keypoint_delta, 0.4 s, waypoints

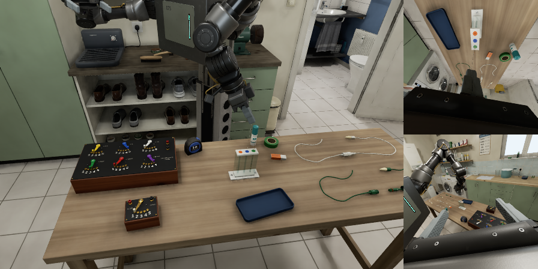R -402 153 1003, 69 19 -70, -69 -12 -71, 110. L 161 417 660, 50 87 -6, 12 0 99, 0. Camera 671, 0 59 81, 100 0 0

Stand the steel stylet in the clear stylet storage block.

R500500500 L500506500501500504499500495
